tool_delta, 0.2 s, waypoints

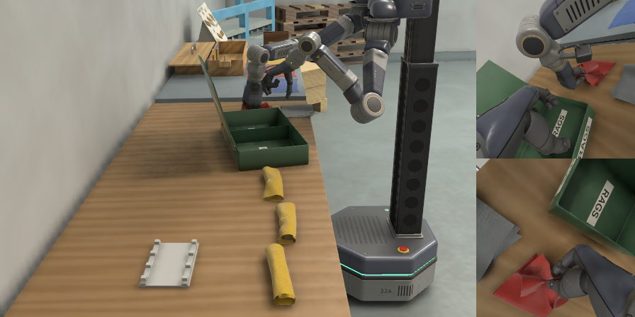R 45 661 2138, -8 71 70, -12 69 -71, 0, tips 14 37 125, 25 47 125, 7 48 126, -10 43 56, -22 42 51. L 128 555 1958, -7 100 5, 85 9 -51, 64, tips 15 -7 125, 24 -86 125, 6 -86 125, -10 -40 66, -22 -39 59. Base. Camera 1542, -1 38 92, 100 4 0

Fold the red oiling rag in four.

R500501499503499500500t505538481i493485493m497482489r500500500l500500500 L500500500500500500499t500500500i500500500m500500500r500500500l500500500 B500500500
